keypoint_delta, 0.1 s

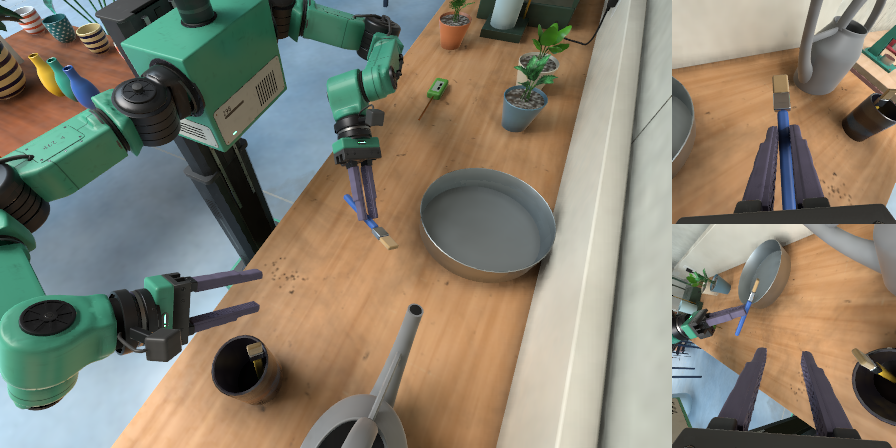R -158 453 200, 63 62 46, -19 70 -69, 40. L 19 511 375, 12 56 -82, -84 -38 -38, 13. Camera 1584, -6 82 57, 100 8 0

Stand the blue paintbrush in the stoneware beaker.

R510498512505490501494499514 L462497486485489496465481482
